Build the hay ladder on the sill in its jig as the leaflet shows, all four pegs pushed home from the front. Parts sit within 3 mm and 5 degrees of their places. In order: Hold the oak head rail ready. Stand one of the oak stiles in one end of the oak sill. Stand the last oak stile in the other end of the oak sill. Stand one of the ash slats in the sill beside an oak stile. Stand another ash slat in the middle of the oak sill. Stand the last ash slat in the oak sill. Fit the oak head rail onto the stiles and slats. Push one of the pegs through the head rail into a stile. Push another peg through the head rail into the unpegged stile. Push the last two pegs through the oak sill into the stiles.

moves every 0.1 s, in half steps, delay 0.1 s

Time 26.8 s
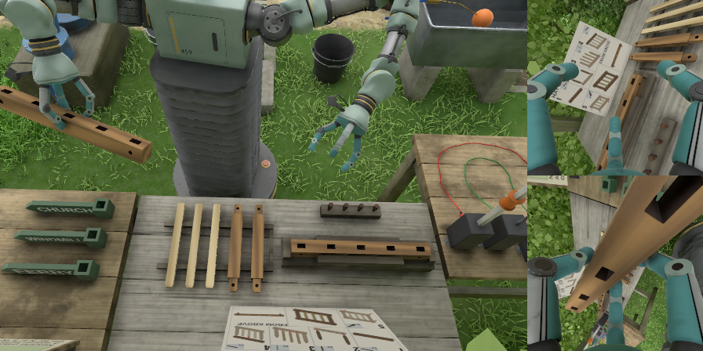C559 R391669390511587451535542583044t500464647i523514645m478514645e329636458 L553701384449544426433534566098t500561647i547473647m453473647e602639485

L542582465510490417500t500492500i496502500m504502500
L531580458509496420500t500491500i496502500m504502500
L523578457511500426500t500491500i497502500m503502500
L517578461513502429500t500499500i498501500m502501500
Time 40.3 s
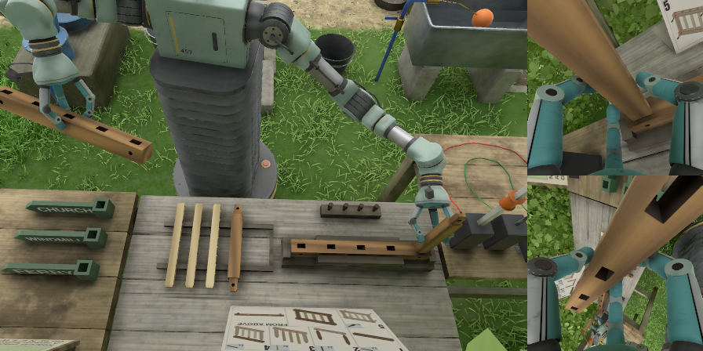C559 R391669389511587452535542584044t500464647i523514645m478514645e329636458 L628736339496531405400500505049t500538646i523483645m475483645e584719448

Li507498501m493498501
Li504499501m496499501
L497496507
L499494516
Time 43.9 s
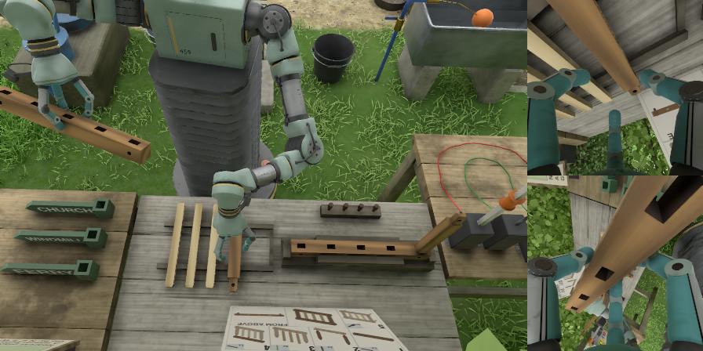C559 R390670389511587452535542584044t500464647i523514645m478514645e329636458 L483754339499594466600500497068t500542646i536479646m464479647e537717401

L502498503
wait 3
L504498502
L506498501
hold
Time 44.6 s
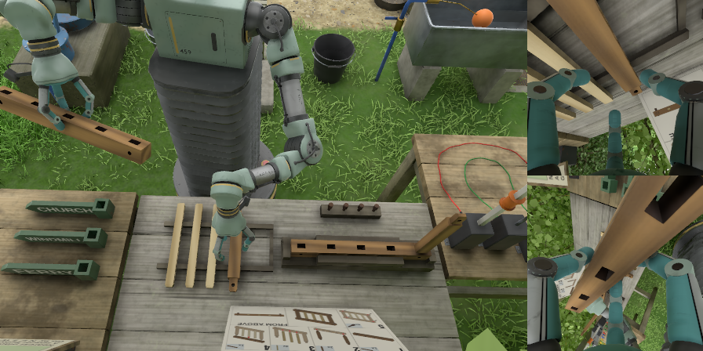C559 R391670389511587452535542584044t500464647i523514645m478514645e329636458 L483755339500594466600499497068t500542646i536479646m464479647e537717401

L504498502
hold
hold
L501510502
L501524502
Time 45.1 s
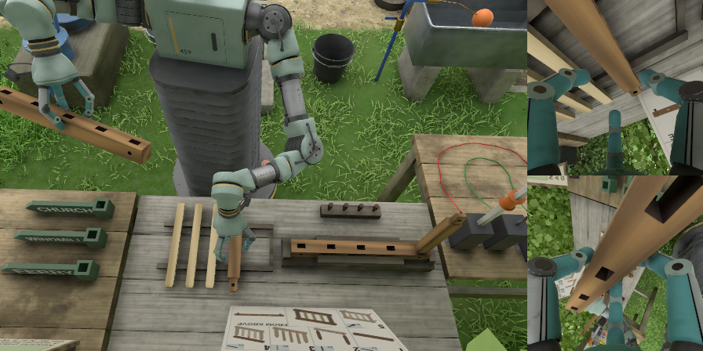C559 R391670389511587452535542584044t500464647i523514645m478514645e329636458 L483755339500594466600499497068t500542646i536479646m464479647e537717401

L501542502
L501552502501502502500
L501556504
L502552503
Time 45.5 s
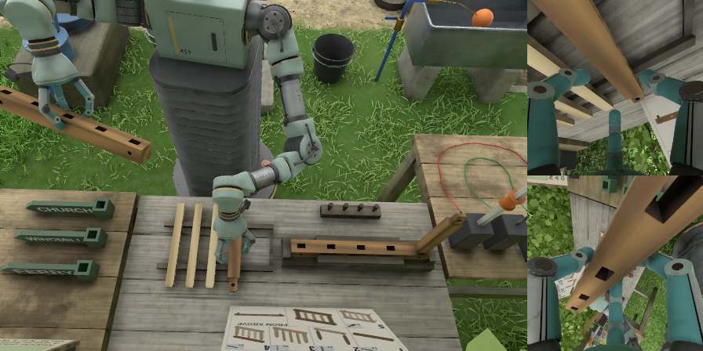C559 R391670389511587452535542584044t500464647i523514645m478514645e329636458 L483761339500594466600499497068t500542646i536479646m464479647e537719403

L501540504498500501500
L501526502t500496500i497502500m503502500
L500512503t500489500i490506500m510506500
Lt500489500m510506500
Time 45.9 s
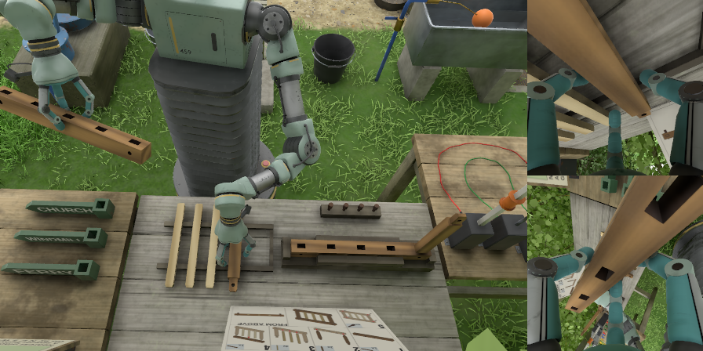C559 R391670389511587452535542584044t500464647i523514645m478514645e329636458 L483769339499594466600500497064t500540646i535479646m465480647e536722405

Lt500489500i490506500m510506500
Lt500500499i500501500m501501500
Lt500497498i497503498m503503498
Lt500494497i493505496m507506496
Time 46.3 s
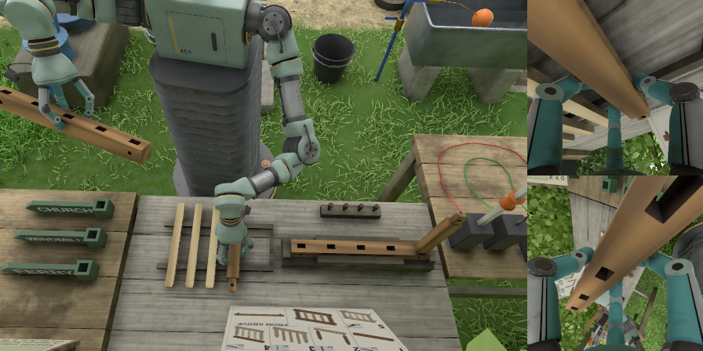C559 R391670389511587451535542584044t500464647i523514645m478514645e329636458 L483769339499594466600500497049t500533646i527483647m473483647e536722405

Lt500492498i492506497
Lt500490498i493506498m507506498
Li496506499
Lm504506499
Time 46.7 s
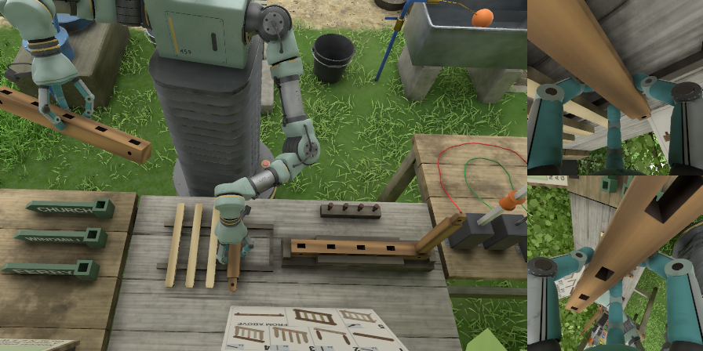C559 R391670389511587452535542584044t500464647i523514645m478514645e329636458 L483769339499594466600500497043t500532646i523485645m477485645e536722406

Li496507498m504507498
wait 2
L503486500i497507498m503508498
L504472502
L504448502500498503500
L507428503500492507500
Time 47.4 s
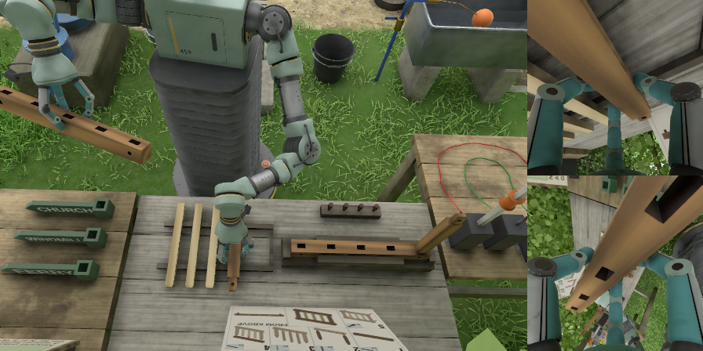C559 R391670389511587452535542584044t500464647i523514645m478514645e329636458 L483767339499594466600500497043t500533647i524485645m477485645e536722405

L511416502502476523500i498507498m502507498
L521416502502460540500t500491497i494505497m506505497
L530420504501444556500e551500520
L535424505500434566500
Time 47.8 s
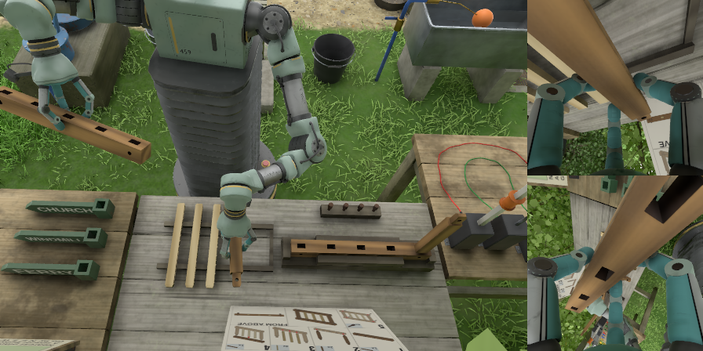C559 R390670389511587452535542584044t500464647i523514645m478514645e329636458 L485755339490593466598514511042t500533647i523486645m478485645e540718404

L539428507502430572500
L543428506502428575500t500490497i498504499m503507499
L548430505502428575500
L551432506502428572500
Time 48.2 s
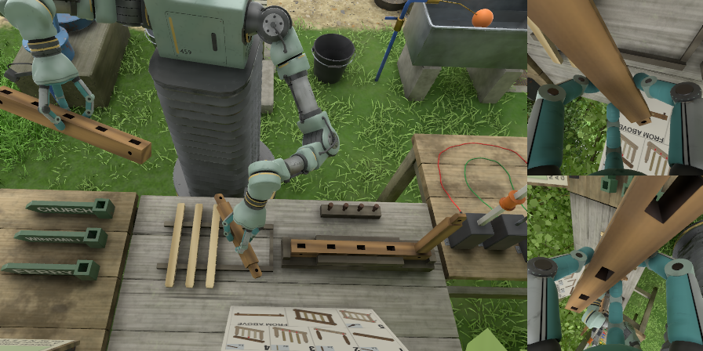C559 R391670389511587452535542584044t500464647i523514645m478514645e329636458 L491742339467584456568553550040t500533647i521486644m479485645e554721413

L555432508502428572500e544530565
L557434508501428573500m502508498
L562436508502428575500
L565440508502426575500
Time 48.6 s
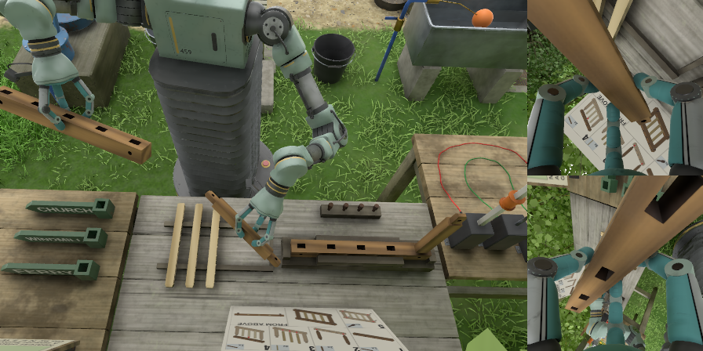C559 R391670389511587452535542584044t500464647i523514645m478514645e329636458 L500731339456567441516571569040t500533647i521486644m479485645e561726424

L567444509502428575500e497550568
L567450509502428575500
L570460509501428573500i499505499m502508498
L573470509502428572500
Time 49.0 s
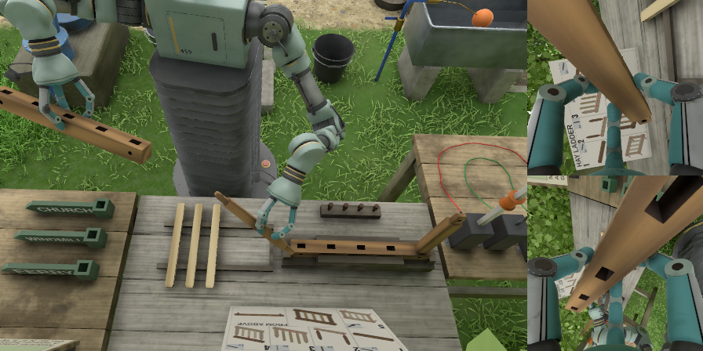C559 R391670389511587452535542584044t500464647i523514645m478514645e329636458 L510723340458552426464566566040t500533647i521486644m479485645e562732433

L576480510502426572500e426566555
L576486510502426575500e408566546
L577492509502426575500e389562534
L577496509501428573500i500505500m502509498
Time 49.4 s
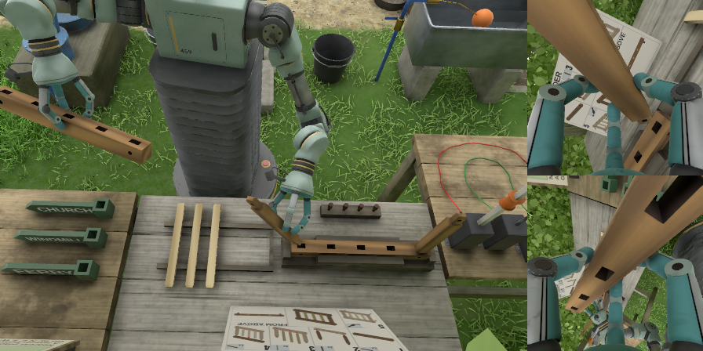C559 R391669389511587452535542584044t500464647i523514645m478514645e329636458 L523719340473538412418539542040t500533647i521486644m479486645e552742443

L572506508501438563500
L563516506501450550500
L550524504502466533500
L536524502501480519500
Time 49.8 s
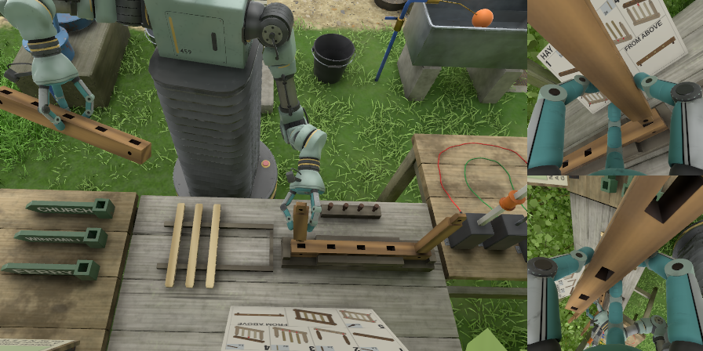C559 R391670389511587452535542584044t500464647i523514645m478514645e329636458 L535721341492533406401506511040t500533647i521486645m478486645e536750447

L521516502
L510506503500496503500i502505500m502508498
hold
hold
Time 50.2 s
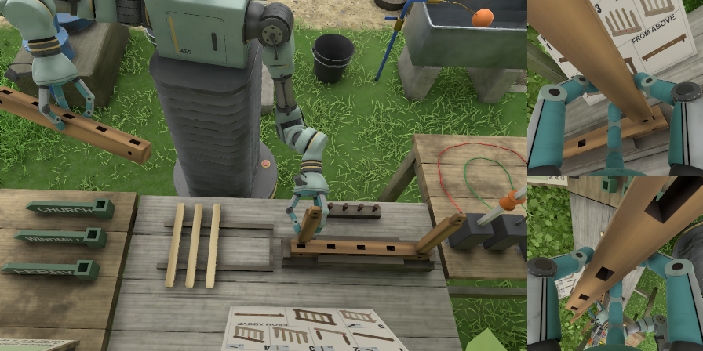C559 R391670389511587452535542584044t500464647i523514645m478514645e329636458 L538724341496533406400501504040t500533647i521486645m478486645e532751448

hold
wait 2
L498496501
hold
hold
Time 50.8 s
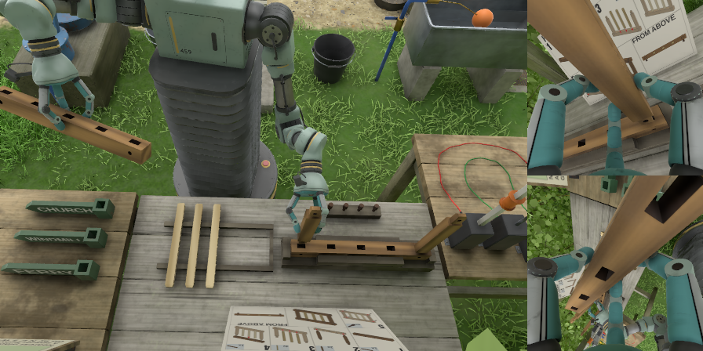C559 R391670389511587452535542584044t500464647i523514645m478514645e329636458 L538724341496533406400501504040t500533647i521486645m478486645e532751448

hold
Li502506499
hold
hold
L501500502497500502500
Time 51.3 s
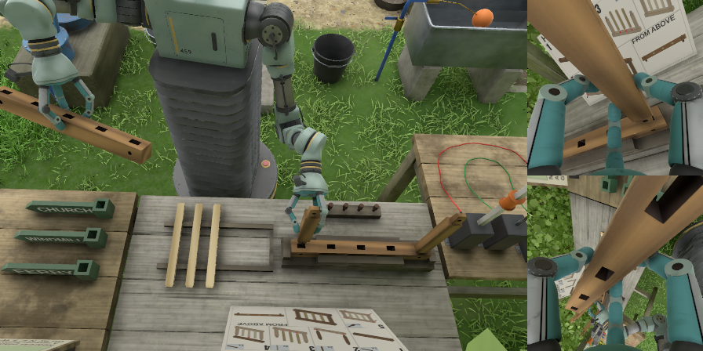C559 R391670389511587452535542584044t500464647i523514645m478514645e329636458 L538724341496533406400501504040t500534647i521487645m478486645e532751448

L501504502492498503500
L502510503490498503500
L503512505487496502500
L503512505487496502500
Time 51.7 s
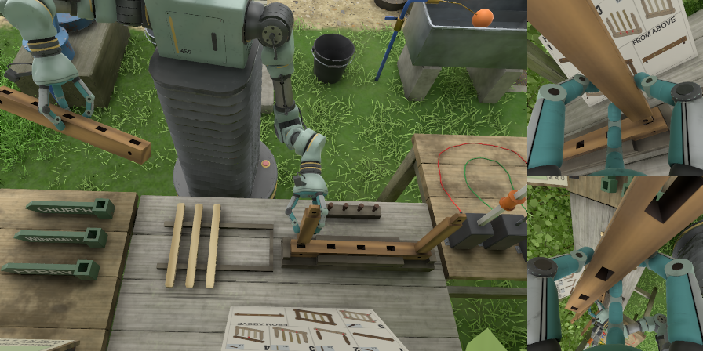C559 R391670389511587452535542584044t500464647i523514645m478514645e329636458 L538724341496530405400500504040t500534647i521487645m478486645e530752450

L503512505
L502512503
L501512502
L501514502498500501500
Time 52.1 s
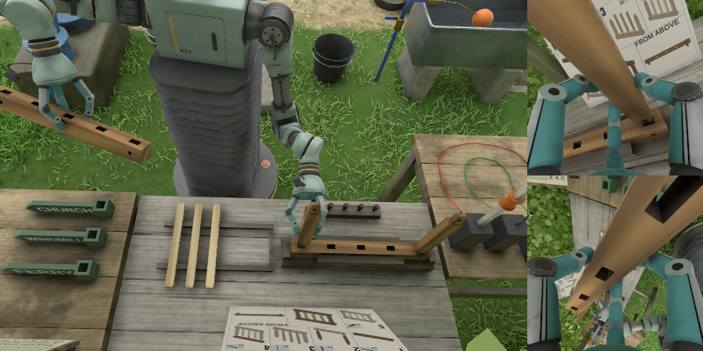C559 R391670389511587452535542584044t500464647i523514645m478514645e329636458 L538727341498525403400499502040t500534647i521487645m478486645e528753454

L500514503
L501512504
L502512503
L501510502
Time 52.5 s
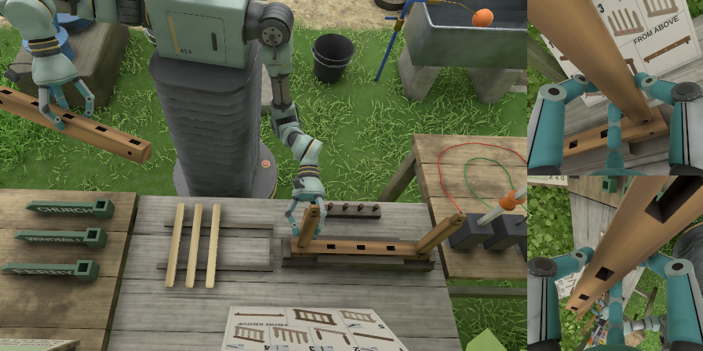C559 R391670389511587452535542584044t500464647i523514645m478514645e329636458 L538729341498524403400499502040t500534647i521487645m478486645e528754456

L501512502
L501512502
L501512502i503505500
L501512502
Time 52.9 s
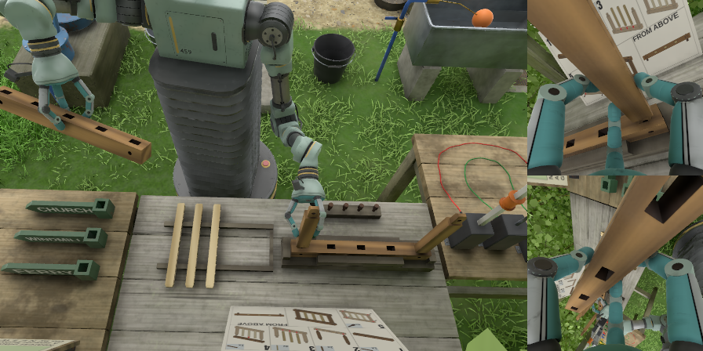C559 R391670389511587452535542584044t500464647i523514645m478514645e329636458 L538732341498524403400499502040t500534647i521487645m478486645e528754458

L501512502
L501512502
L501512502
L501512502
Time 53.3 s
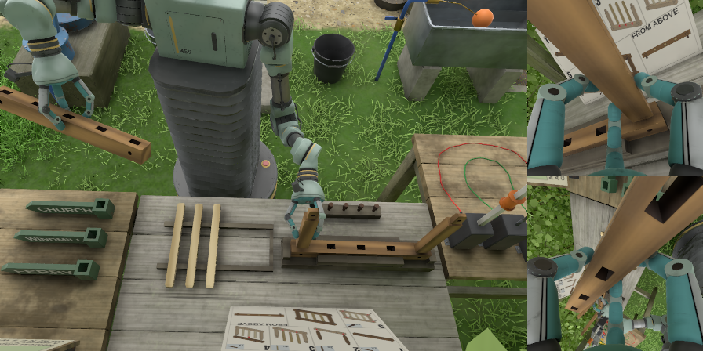C559 R391670389511587452535542584044t500464647i523514645m478514645e329636458 L538734341498524403400499502041t500534647i522487645m478486645e527754459

L501510502
hold
hold
hold
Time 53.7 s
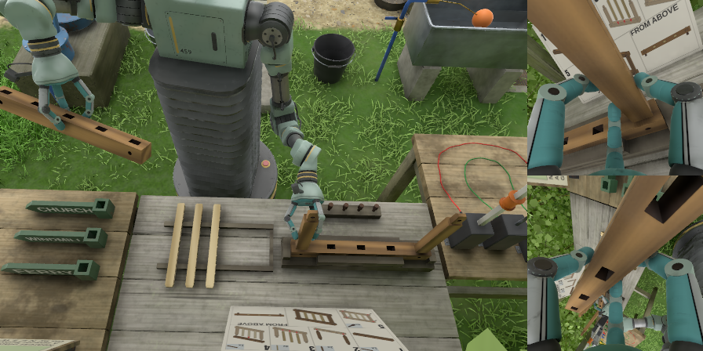C559 R391670389511587452535542584044t500464647i523514645m478514645e329636458 L538736341498524403400499502041t500534647i522487645m478486645e527754460

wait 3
L502498503
hold
hold
L503500500t500493498i501503500m501504499
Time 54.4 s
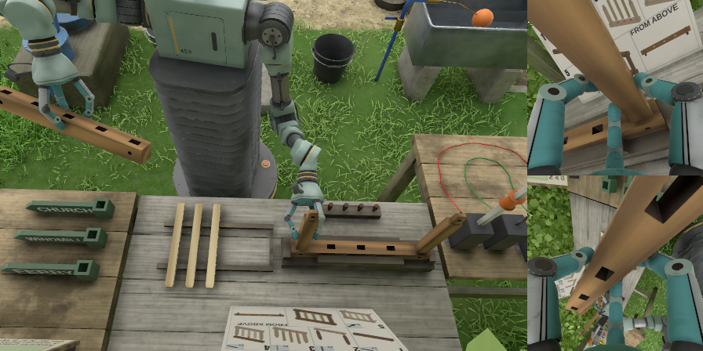C559 R391670389511587452535542584044t500464647i523514645m478514645e329636458 L538737341498524403400499502041t500534647i522487645m478486645e527754460

Lt500499500i500501500m500501500
Lt500501500i501499500m499499500
L501498502t500502500i503499500m497499500
Lt500503500i504498500m496498500
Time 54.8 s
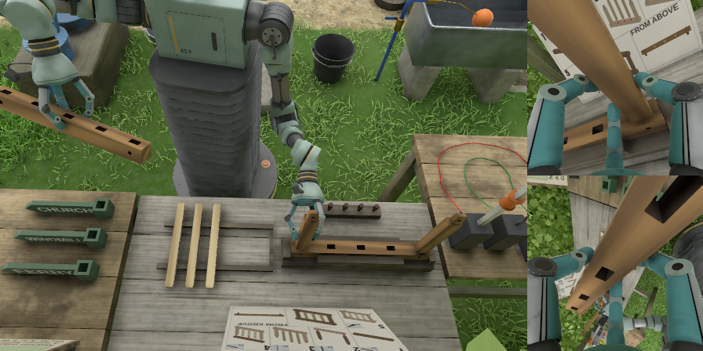C559 R391670389511587452535542584044t500464647i523514645m478514645e329636458 L538737341498524403400499502042t500535647i522486645m479485645e527754460

Lt500506500i509496501m491496501
Lt500508500i511494501m488495501
Lt500504500
Li506497501m493497501
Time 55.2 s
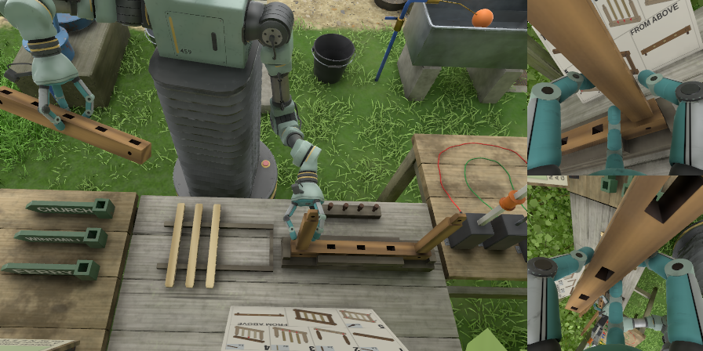C559 R391670389511587452535542584044t500464647i523514645m478514645e329636458 L538737341498524403400499502061t500542647i532481646m469481646e527754460

hold
L502498506
L502496513i501500500
L502494528
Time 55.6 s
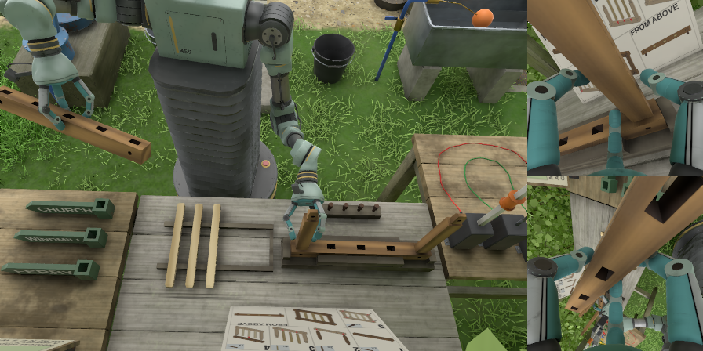C559 R391670389511587452535542584044t500464647i523514645m478514645e329636458 L538737341498524403400499502068t500542647i535479647m464479647e527754460

L502492548
L499488564500502497500t500499500
L494486575501506494500
L483484573500514486500t500498500i498501500m502501500
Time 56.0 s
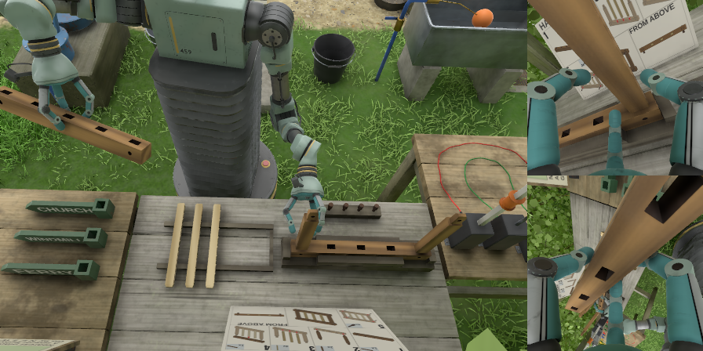C559 R391670389511587452535542584044t500464647i523514645m478514645e329636458 L538736349498524403400499502068t500542647i536479647m464479647e528755468

L466482563499524474500t500495499i493504499m507504499
L449480549500538458500t500495500i496502500m504503500
L430478533499552444500t500496499i496502499m504503499
L418478519500562434500t500499500i499500500m501501500
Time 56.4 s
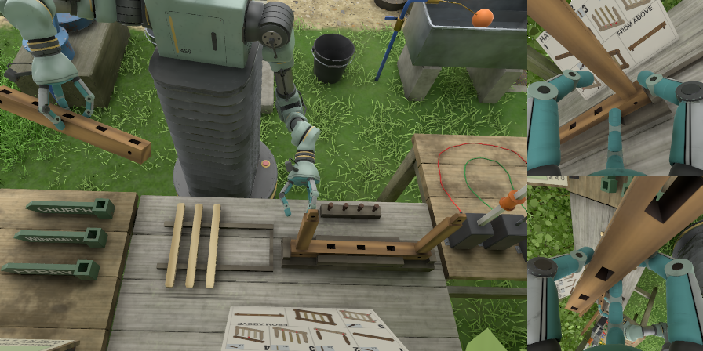C559 R391670390511587451535542584044t500464647i523514645m478514645e329636458 L533733358490525404402512513058t500538646i532482646m468482646e535754476

L414482507499566430500t500498500i497502500m503501500
L414488497499568430500t500499501i500500501m501500501
L420494488499568430500t500498500i498501500m502501500
L424500480499570427500i500500501m500500501
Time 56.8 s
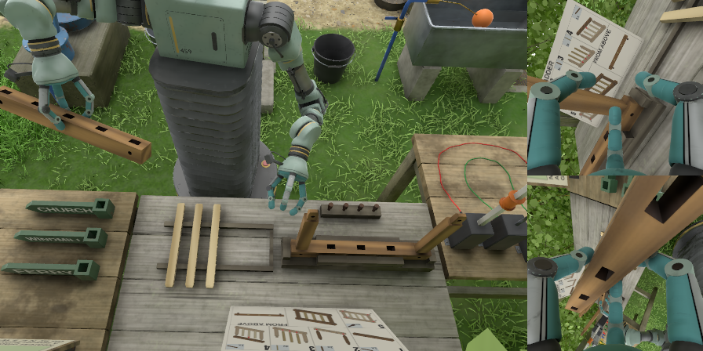C559 R391670389511587452535542584044t500464647i523514645m478514645e329636458 L519731360468533411424546545054t500536647i530483646m470483646e556746471

L431504473499570427500
L435506468501572426500e566406355
L437508466501570426500m500500499
L437510466499570427500i500500499m500500499
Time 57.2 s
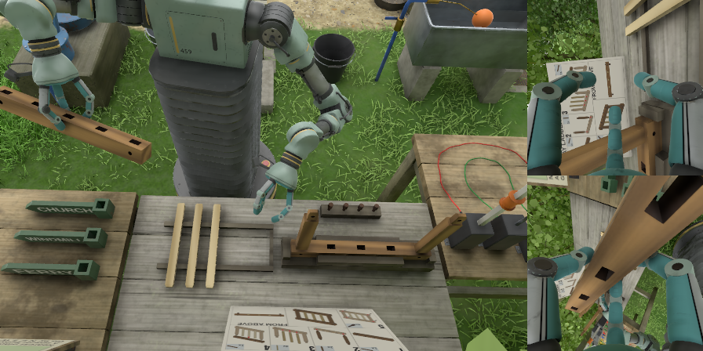C559 R391670389511587452535542584044t500464647i523514645m478514645e329636458 L506732356453550427471569566053t500534646i530483647m470483647e572732451

L435516468499570427500
L431522468501570428500
L426528469501570428500e426460371
L423534471499570430500e407470380
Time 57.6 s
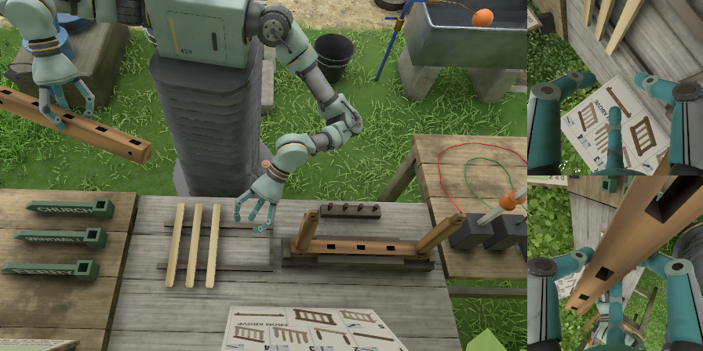C559 R391670389511587452535542584044t500464647i523514645m478514645e329636458 L495736351453570446529570566053t500534646i530483646m470483646e571720427

L420542474499570430500e392476390
L418548475499570427500e381476398
L417552476499572427500
L418552477501570428500
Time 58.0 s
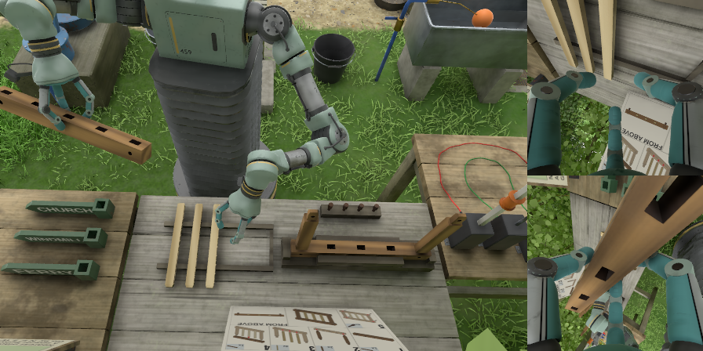C559 R391670389511587452535542584044t500464647i523514645m478514645e329636458 L483744346467587462576548544053t500534646i530483646m470483646e555716409

L424550480499566432500
L434544483498556442500
L450532489499542457500
L468520493499526471500
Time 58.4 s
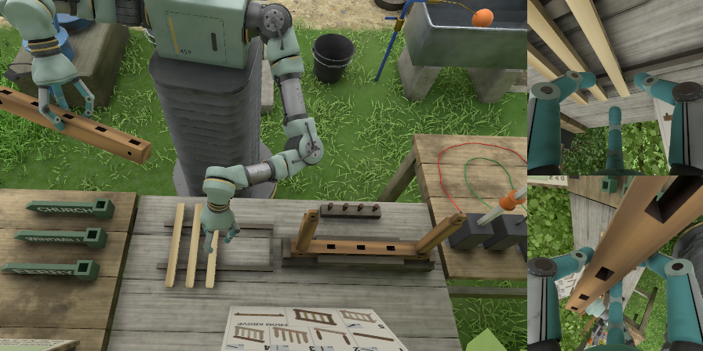C559 R391670389511587452535542584044t500464647i523514645m478514645e329636458 L470753343491595471599513509053t500534646i530483646m470483646e534712397

L486508498500514486500
hold
hold
hold
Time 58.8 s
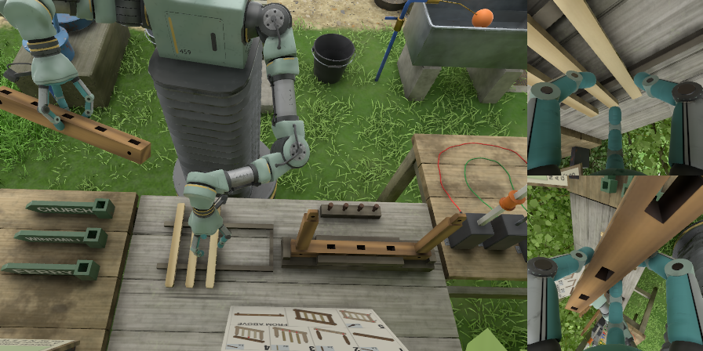C559 R390670389511587452535542584044t500464647i523514645m478514645e329636458 L466756342500596471600499497053t500534646i530483646m470483646e526711395

hold
L500518503
L500540503
L501560504
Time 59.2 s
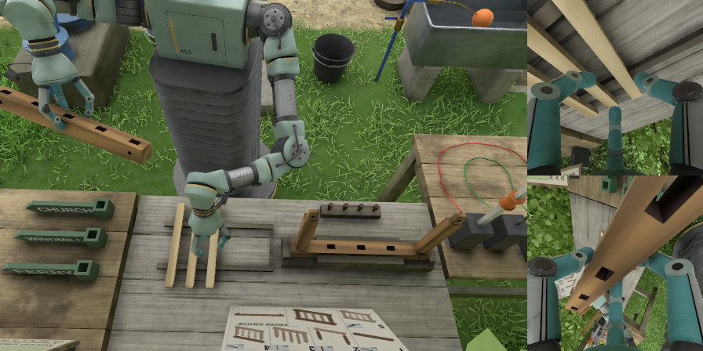C559 R391670389511587452535542584044t500464647i523514645m478514645e329636458 L466756342499596471600500497053t500534646i530483646m470483646e526711395

L502566503
L502558503
L501542502t500496500i497502500m503502500
L502522503t500488500i490506500m510506500
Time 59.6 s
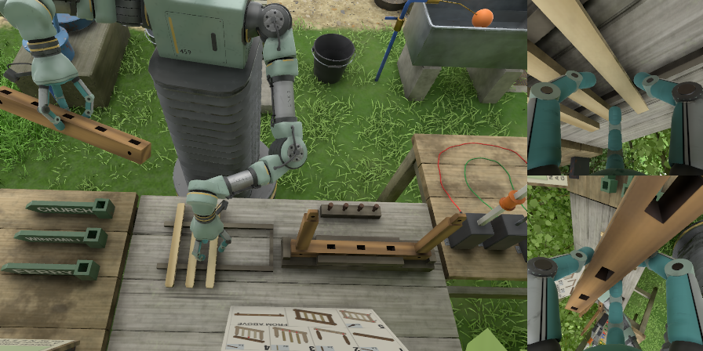C559 R391670389511587452535542584044t500464647i523514645m478514645e329636458 L466767342499596471600500497053t500534646i530483646m470483646e525716398

L502508503
Lt500488500i490506500m510506500
Lt500499499i499501499m501501499
Lt500497498i497503498m504503498
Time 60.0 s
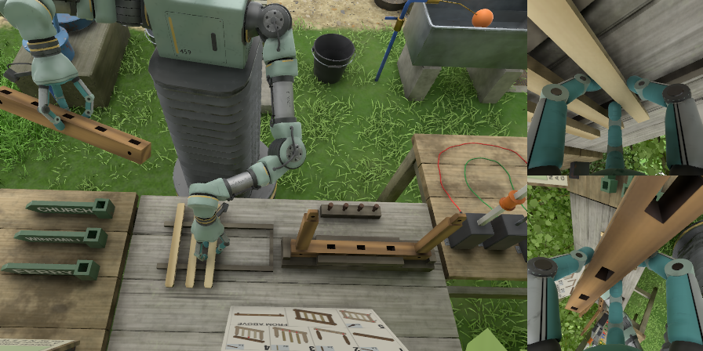C559 R391670389511587452535542584044t500464647i523514645m478514645e329636458 L466770342499596471600500497033t500524647i521487647m479487647e525717399

Lt500495496i495504496m506505496
Li495504497m505505497
Lt500493498i495504498m505505498
Li497504499m503505499
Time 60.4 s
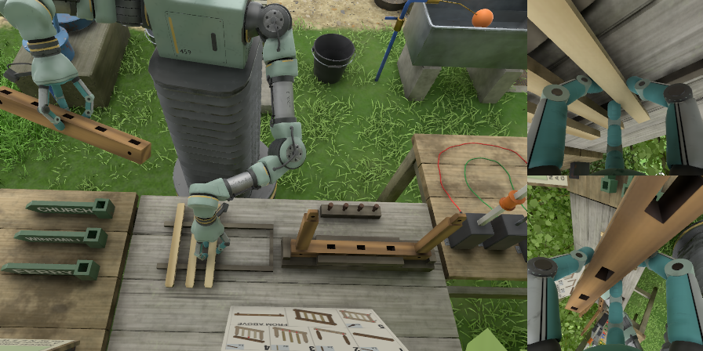C559 R390670389511587452535542584044t500464647i523514645m478514645e329636458 L466770342499596471600500497030t500524646i519488645m481488645e525717399

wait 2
Li498505499
L503492500
L503482500
L503462500500498503500i499505499m502506498
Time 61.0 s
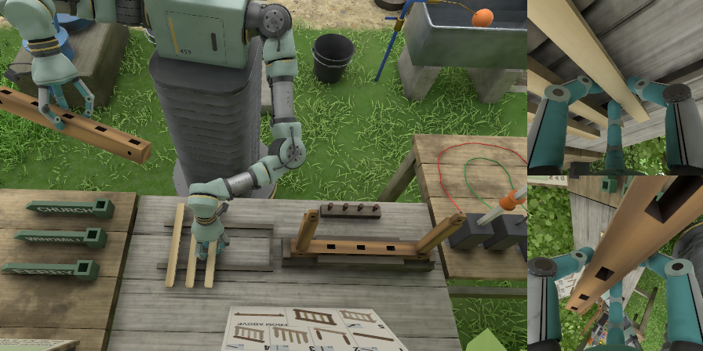C559 R391670389511587452535542584044t500464647i523514645m478514645e329636458 L466770342499596471600500497029t500524646i518488645m482488646e525717399

L504438502499496506500
L510422503500486514500
L518416504501472529500m501505499
L528418505501456546500
